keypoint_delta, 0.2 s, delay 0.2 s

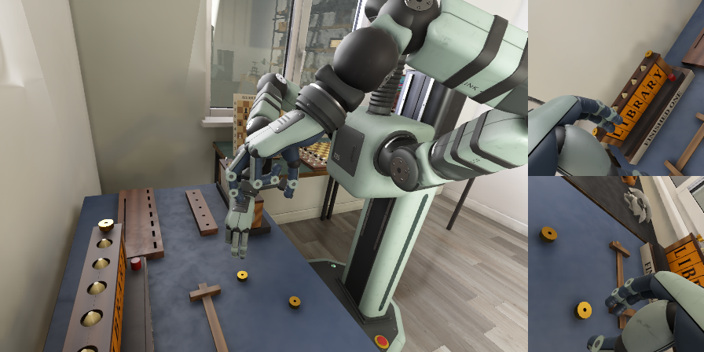R -10 392 475, 0 100 0, -14 0 -99, 34, tips 13 16 105, 20 63 106, 6 62 105, -8 33 56. L 18 169 324, -1 100 1, 97 1 24, 58, tips 12 -4 104, 20 -74 105, 5 -75 105, -8 -34 55. Base. Camera 463, 4 41 91, 99 -10 0

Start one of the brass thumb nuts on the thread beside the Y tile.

R508533474496499495502499503t500500500i500499500m500500500r500500500 L500500501505500500496500498t500500500i500500500m500500500r500500500 B500500500
